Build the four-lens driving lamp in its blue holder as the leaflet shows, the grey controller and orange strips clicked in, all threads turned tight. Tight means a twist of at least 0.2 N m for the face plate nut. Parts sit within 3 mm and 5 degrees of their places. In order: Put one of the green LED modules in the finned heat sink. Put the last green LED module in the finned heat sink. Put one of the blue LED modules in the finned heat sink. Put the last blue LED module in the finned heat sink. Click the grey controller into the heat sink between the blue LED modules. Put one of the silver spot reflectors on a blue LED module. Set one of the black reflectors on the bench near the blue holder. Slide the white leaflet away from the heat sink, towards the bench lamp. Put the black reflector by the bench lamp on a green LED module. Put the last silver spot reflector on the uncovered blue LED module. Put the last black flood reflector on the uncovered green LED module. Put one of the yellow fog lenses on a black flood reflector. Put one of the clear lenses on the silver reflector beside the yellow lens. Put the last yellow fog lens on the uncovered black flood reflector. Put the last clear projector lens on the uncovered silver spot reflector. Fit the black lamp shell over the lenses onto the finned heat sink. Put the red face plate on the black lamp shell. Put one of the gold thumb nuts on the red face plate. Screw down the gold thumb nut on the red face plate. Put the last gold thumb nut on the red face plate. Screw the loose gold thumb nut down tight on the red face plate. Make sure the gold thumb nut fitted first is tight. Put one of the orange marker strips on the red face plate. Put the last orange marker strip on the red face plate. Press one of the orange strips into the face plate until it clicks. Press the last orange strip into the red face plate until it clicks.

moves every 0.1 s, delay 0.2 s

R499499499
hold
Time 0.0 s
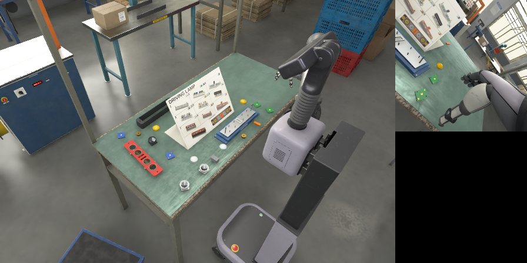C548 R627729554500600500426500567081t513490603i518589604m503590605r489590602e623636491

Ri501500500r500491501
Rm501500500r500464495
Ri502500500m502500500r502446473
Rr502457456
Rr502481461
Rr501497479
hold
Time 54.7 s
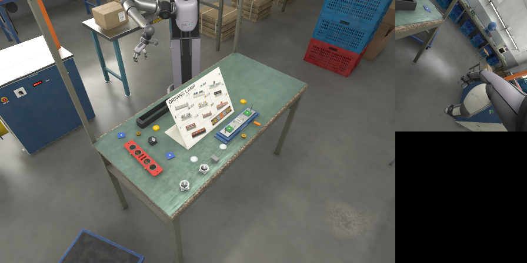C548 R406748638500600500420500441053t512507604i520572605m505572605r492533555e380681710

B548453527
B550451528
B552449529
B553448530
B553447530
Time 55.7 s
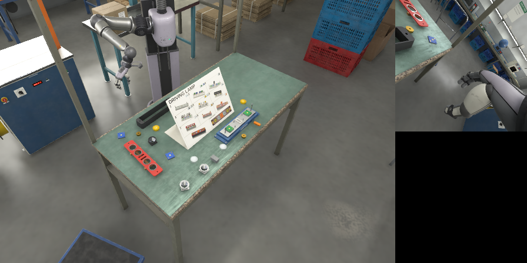C548 R390748566501600500433500426053t512507604i520572605m505572605r492533555e352681632

B542458523
B537462521
B533466519
B529471516
B524476513
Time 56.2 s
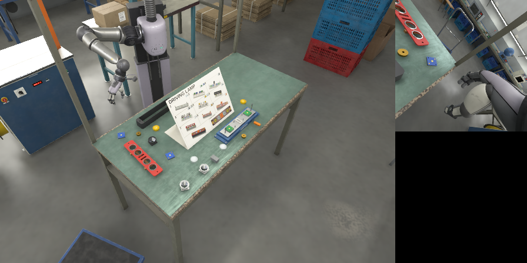C548 R388749533500600500440500420053t512507604i520572605m505572605r492533555e344681595

B518482510
B512487508
B507493504
hold
hold
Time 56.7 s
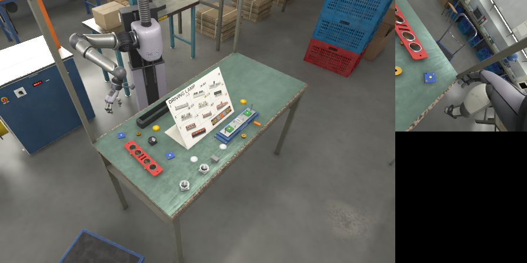C548 R389749516500600500444500417053t512507604i520572605m505572605r492533555e342681576

hold
hold
hold
hold
hold
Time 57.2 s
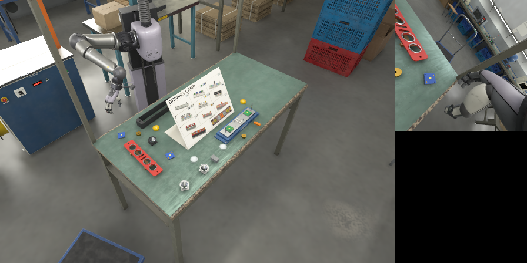C548 R389748516500600500444500417053t512507604i520572605m505572605r492533555e341681575

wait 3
R501500500500502500500
R502500499500505500500
R503501496500511500500
R504501493500516500500
R505502490500520501500
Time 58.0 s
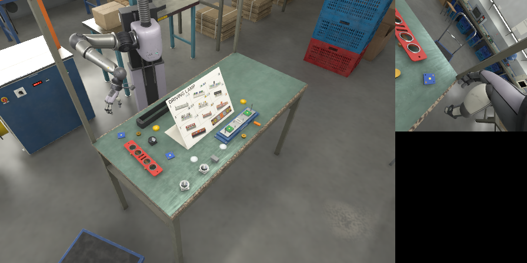C548 R389749515501600500441500419053t512507604i520572605m505572605r492533555e342680575

R507502487500521501500
R507503483500522501500
R508503479500523500500
R508503474499523500500
R508505471499523500500
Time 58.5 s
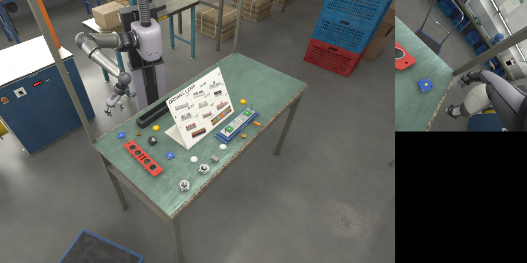C548 R391750510500600500420500440053t512507604i520572605m505572605r492533555e354675568

R508513472499521500500e536515478
R507523476500518500500
R505534485500512500500
R503539492
R501541498
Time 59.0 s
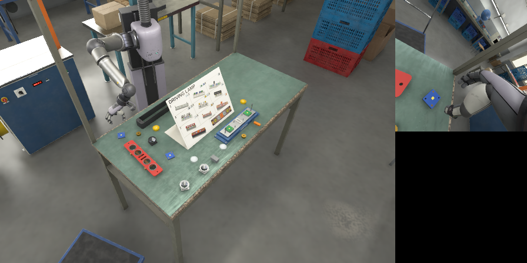C548 R394756498500600501405500469053t512507604i520572605m505572605r492533555e370679558

R500540501
R500534501
R500525501e503515496
R500514501
hold
